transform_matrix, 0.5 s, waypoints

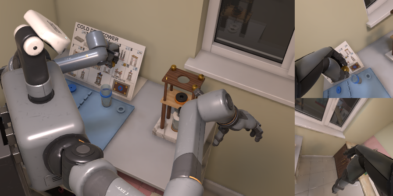R 542 -224 1396, 0 0 -100, 100 0 0, 96, tips 17 -13 122, 29 106 123, 6 107 125, -18 107 121. L 423 503 1129, 0 1 -100, -72 -70 0, 16, tips 16 -30 124, 25 -63 125, 6 -62 124, -14 -43 57. Base. Camera -14 -780 2315, 30 62 -72, 91 -40 3
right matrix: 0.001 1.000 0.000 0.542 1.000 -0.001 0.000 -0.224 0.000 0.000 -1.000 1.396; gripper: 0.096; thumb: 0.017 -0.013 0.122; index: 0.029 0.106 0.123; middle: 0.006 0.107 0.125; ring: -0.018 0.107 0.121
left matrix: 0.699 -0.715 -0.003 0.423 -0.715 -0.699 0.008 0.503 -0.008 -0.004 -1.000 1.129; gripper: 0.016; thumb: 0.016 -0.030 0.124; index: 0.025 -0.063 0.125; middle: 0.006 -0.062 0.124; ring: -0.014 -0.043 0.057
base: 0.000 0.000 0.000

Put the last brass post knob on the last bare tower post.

right matrix: 0.001 1.000 0.000 0.542 1.000 -0.001 0.000 -0.223 0.000 0.000 -1.000 1.396
left matrix: 0.626 -0.780 -0.007 0.541 -0.780 -0.626 -0.004 0.367 -0.001 0.008 -1.000 1.178; gripper: 0.001; thumb: 0.018 -0.042 0.121; index: 0.024 -0.056 0.123; middle: 0.006 -0.058 0.123; ring: -0.013 -0.043 0.057
